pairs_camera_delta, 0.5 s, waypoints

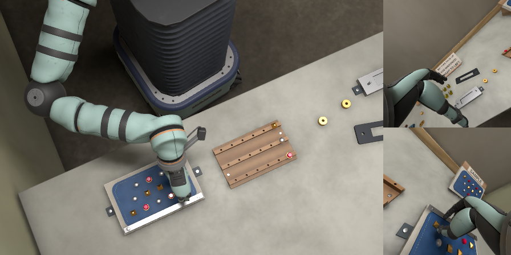R -21 148 1214, 0 25 97, 19 95 -25, 10, tips 13 24 104, 13 56 106, 5 36 63. L 426 -269 1068, 0 24 97, -54 -81 21, 81, tips 13 10 103, 18 -89 104, 3 -90 105. Base. Camera 1265, 0 -25 -97

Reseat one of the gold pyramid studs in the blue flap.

R: position x=+0 y=+1 z=+4 rotation rx=+0.5 ry=+0.0 rz=+0.1 grip=+1 thumb thumb_x=+0 thumb_y=+0 thumb_z=+0 index index_x=+0 index_y=+0 index_z=+0 middle middle_x=+0 middle_y=+0 middle_z=+0 | L: rotation rx=+0.1 ry=+0.0 rz=+0.0 | base forward=+0 left=+0 turn_left=+0.0
